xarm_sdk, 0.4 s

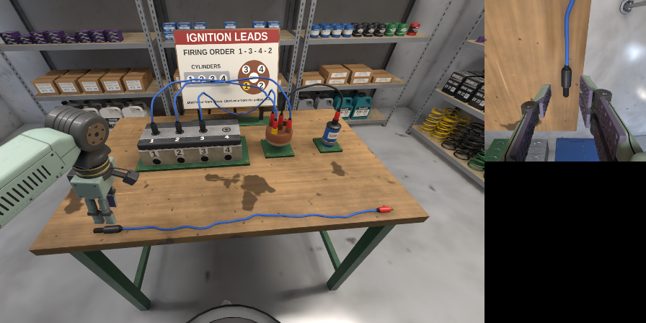R 586 299 98, 0 20 -98, -100 1 0, 40. Base. Head -6 42. Camera 239 -9 540, 74 -8 -66, -11 -99 0
arm.set_servo_cartesian([586.2, 299.2, 98.3, -179.9, 11.6, -90.5])
arm.set_gripper_position(280)
base.move(0.0, 0.0, 0.0)
head.move(-6.1, 41.6)

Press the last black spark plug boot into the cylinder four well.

arm.set_servo_cartesian([585.5, 302.4, 86.3, -180.1, 11.9, -90.8])
base.move(0.0, -0.1, 0.0)
